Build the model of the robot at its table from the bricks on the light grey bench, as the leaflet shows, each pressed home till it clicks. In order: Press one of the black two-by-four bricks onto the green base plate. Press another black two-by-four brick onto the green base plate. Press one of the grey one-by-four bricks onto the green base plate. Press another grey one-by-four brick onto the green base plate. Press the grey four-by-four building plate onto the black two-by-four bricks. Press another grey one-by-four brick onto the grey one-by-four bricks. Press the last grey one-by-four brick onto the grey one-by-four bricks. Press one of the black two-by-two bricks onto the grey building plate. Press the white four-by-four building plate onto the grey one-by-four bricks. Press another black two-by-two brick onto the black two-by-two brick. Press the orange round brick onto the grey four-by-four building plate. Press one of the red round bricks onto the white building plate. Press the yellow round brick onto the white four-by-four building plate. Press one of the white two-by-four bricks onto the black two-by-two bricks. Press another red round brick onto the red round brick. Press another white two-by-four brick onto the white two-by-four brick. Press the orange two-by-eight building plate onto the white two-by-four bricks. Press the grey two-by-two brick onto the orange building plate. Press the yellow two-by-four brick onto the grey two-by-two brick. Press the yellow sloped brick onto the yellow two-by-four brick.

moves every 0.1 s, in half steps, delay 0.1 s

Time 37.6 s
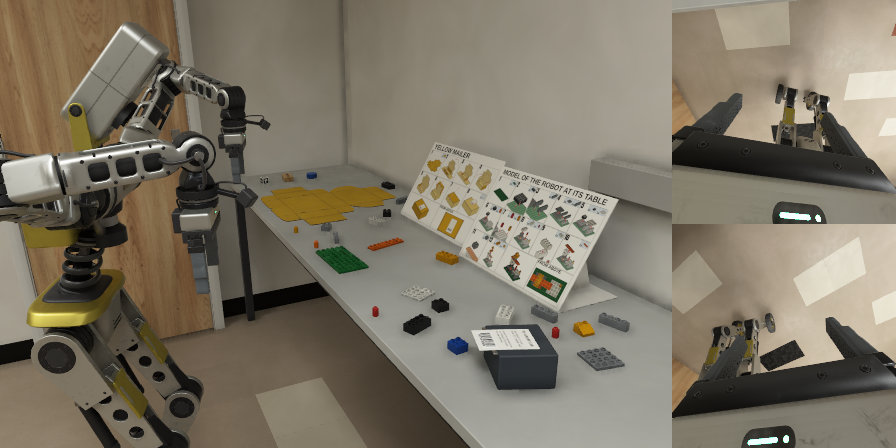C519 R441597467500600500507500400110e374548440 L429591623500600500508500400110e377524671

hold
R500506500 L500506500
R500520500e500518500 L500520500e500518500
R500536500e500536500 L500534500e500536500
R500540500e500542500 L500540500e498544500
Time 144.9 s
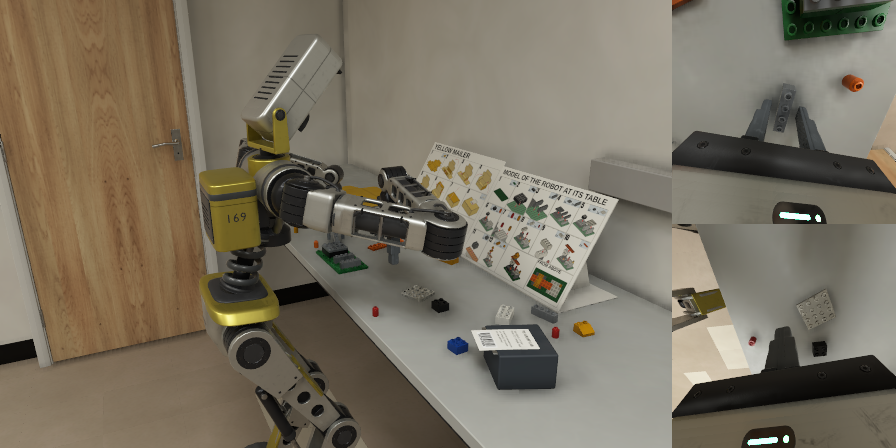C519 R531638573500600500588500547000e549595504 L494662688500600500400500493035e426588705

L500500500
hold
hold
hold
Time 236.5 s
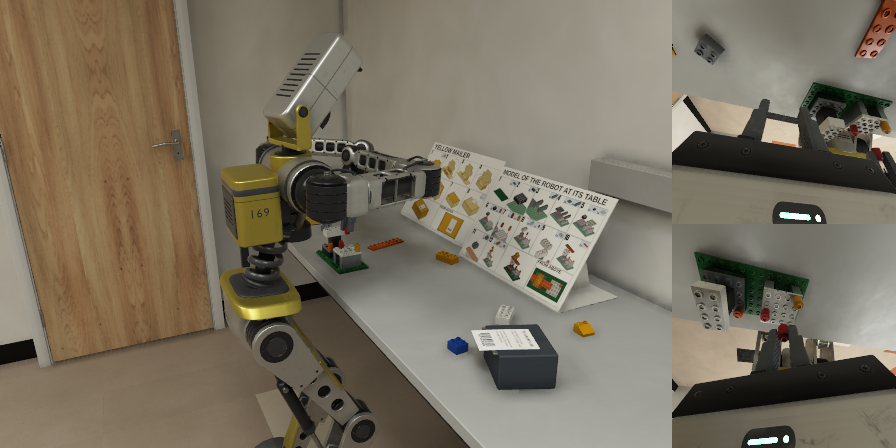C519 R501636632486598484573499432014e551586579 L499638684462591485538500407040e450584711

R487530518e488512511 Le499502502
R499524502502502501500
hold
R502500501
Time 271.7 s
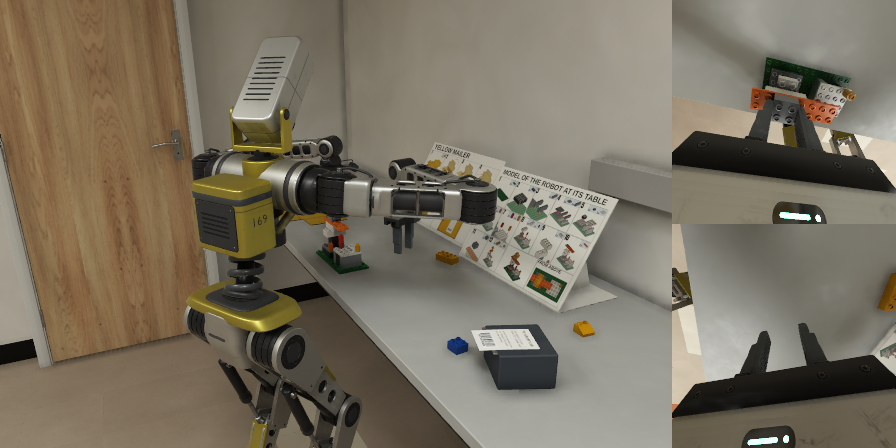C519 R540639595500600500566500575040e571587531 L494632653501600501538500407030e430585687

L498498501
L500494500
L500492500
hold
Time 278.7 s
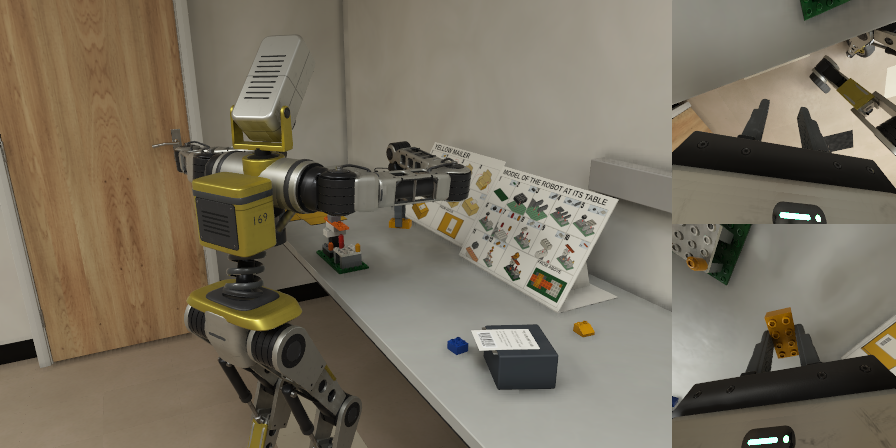C519 R541635642501600500531499595030e567587574 L451638667500600501481500402040e380587682

R413468523498462501500
R413468523500464500500e473478555
R413470523500464500500e466476556
R412472522500462500500
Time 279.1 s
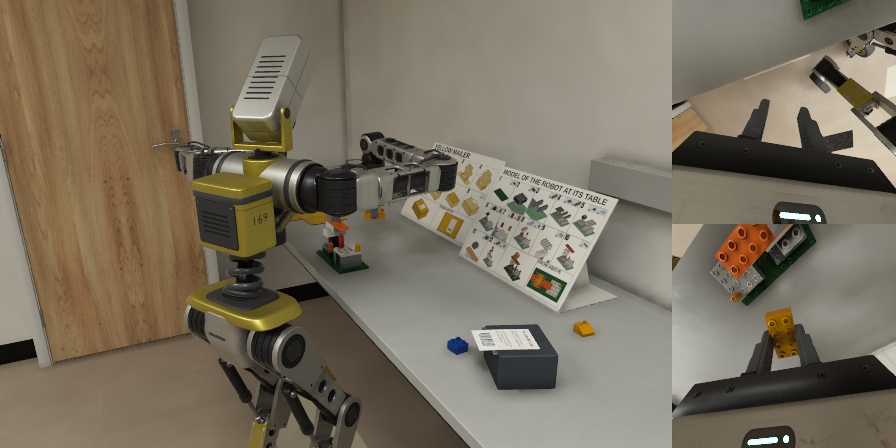C519 R522628647501600500503500600030e562583585 L451639667500600501481500402040e380587683

R413472523500462500500
R413474523500464500500
R415478523501466502500
R423488521501468502500
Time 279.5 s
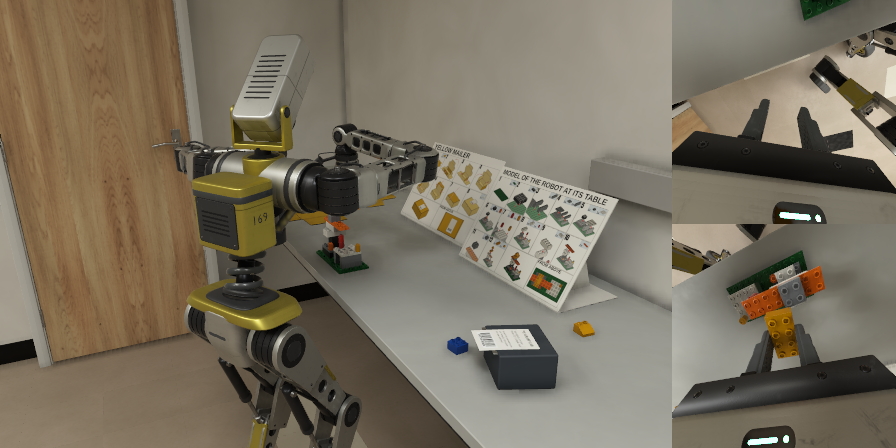C519 R503622651501600500475500597030e552580598 L451638667500600500481500402040e380587683

R450510513500478500500
R479526507500490500500
R496522502
R500508500
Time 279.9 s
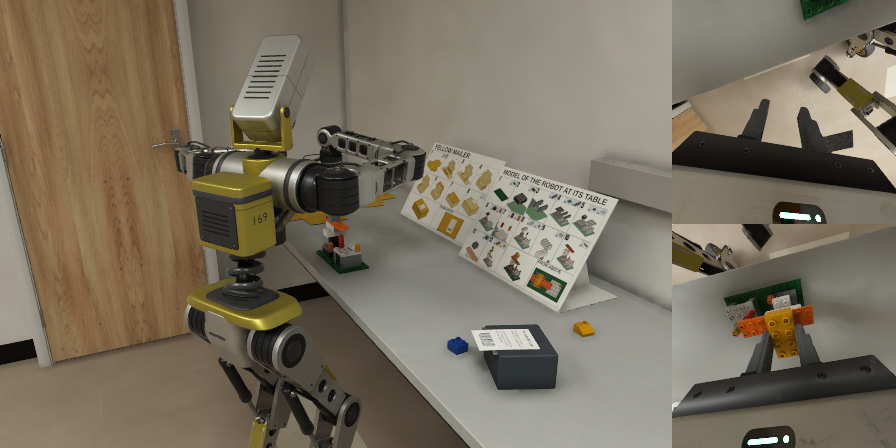C519 R494625653501600500462500593030e545580604 L451638667500600501481500402040e380587682

hold
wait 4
R501506502
R501512502
R501514502
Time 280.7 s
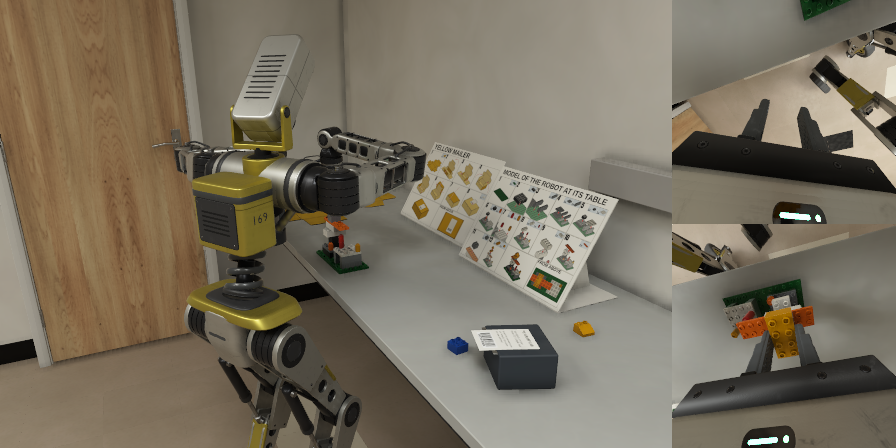C519 R494626654500600500462500593030e545581604 L451638667500600501481500402040e380587682

R500512500
R500510500
R500514500
R501522497500500500500
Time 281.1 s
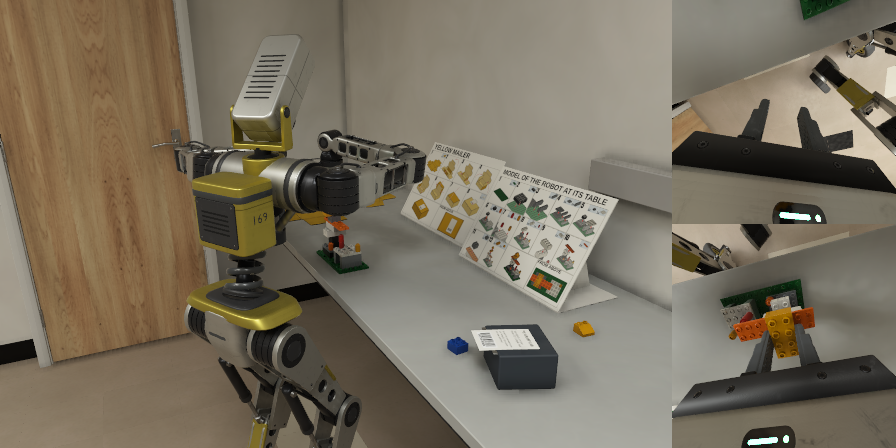C519 R494628654500600500462500593030e545582604 L451638667500600501481501402040e380587682

R501526497
R501524497500500500500
hold
hold
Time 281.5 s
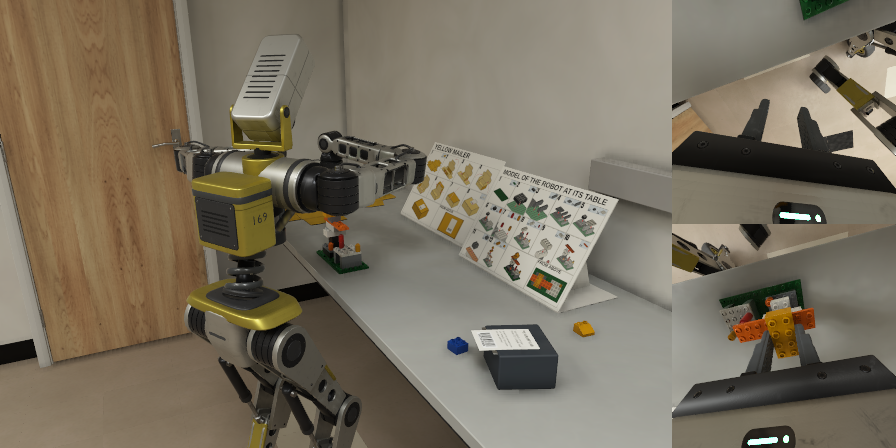C519 R494628654500600501462499593030e545583604 L450638667500600501481501402040e380587682

hold
R500514500
R500504500500500500510e500494500 Le498500501
R500502500500500500500
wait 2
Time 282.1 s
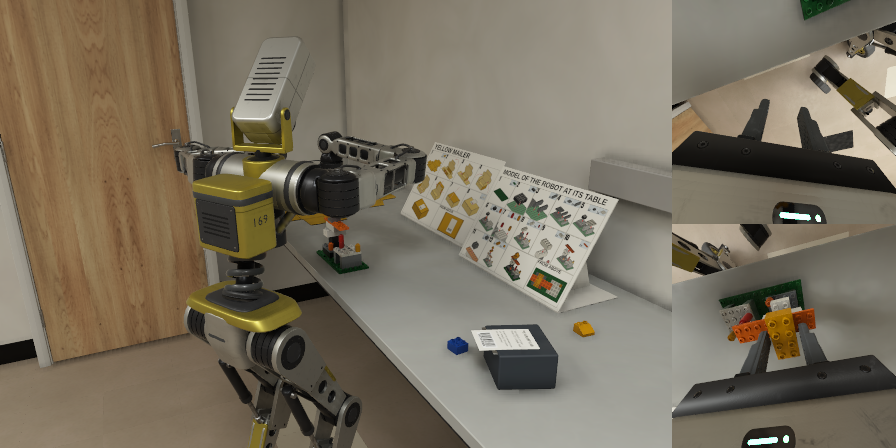C519 R494629654500600500462500593040e545582604 L451639667500600501481500402040e380587683

hold
hold
R504476498
R512452493498504501500
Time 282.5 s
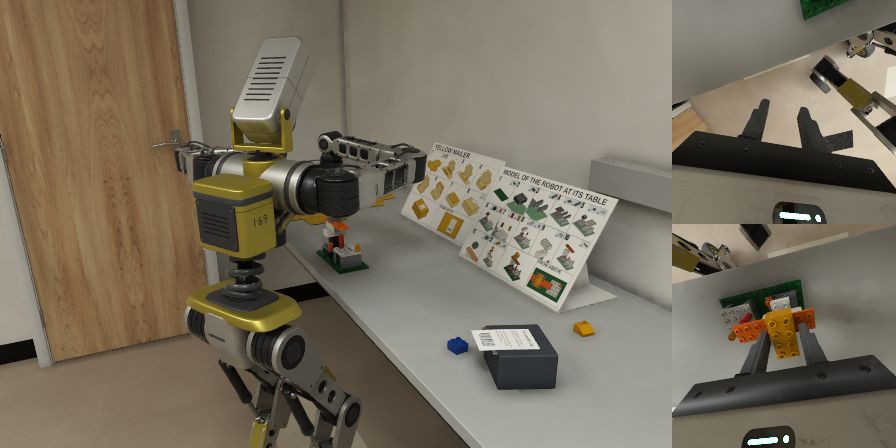C519 R494628654500600501462500593040e545582604 L451638667500600501481500402040e380587683

R540456477498512501500
R570474456499520503511
R586486445499522503500
R589494442499524503500e563504419
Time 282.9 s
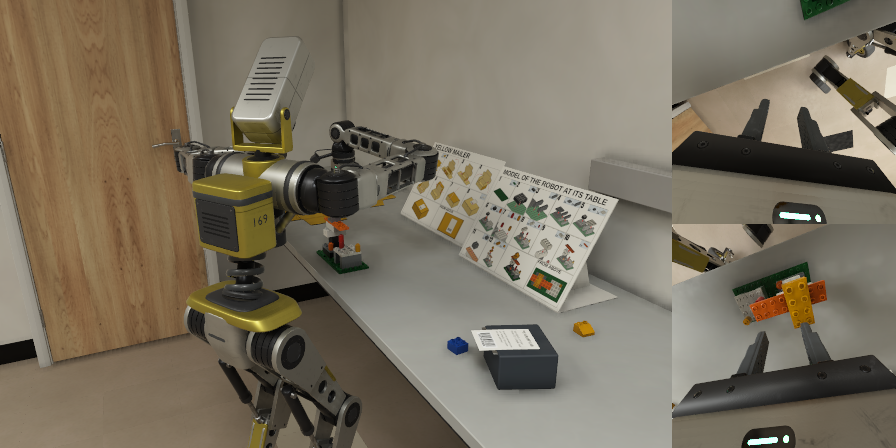C519 R505620647499600500472499596051e552579598 L451638667500600500481500402040e380587683

R588498444499524503500e558502413
R590500443499524503500
R590500443497524504500
R590500443497524504500
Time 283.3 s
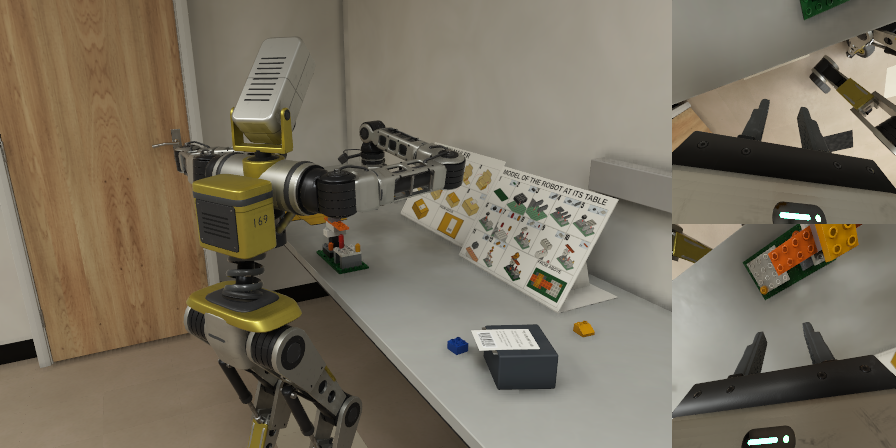C519 R525619635497600501490499600051e565580579 L451638667500600500481500402040e380587683

R590500443499522503500
R590500443499524503500
R589500442499524503500e514498411
R588500440499524503500
